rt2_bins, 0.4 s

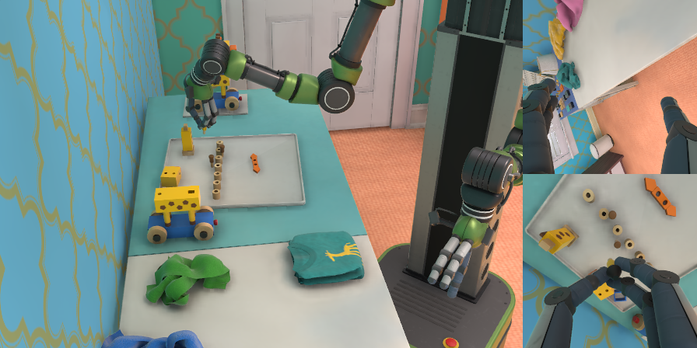R 362 -633 158, 0 0 -100, -3 100 0, 0, tips 0 -7 144, 12 14 147, -12 2 144. L 600 221 178, 75 0 -66, -66 0 -75, 126, tips 0 75 145, 12 -74 147, -12 -74 147. Base. Camera 1478 479 1029, -65 -52 -56, -61 79 -4

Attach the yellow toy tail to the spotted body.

0 196 154 142 128 128 128 255 128 127 129 128 127 127 128 128 128 128 128 128 128 128 128 0 128 128 128 128 128 128 128 128 128 128 128 128
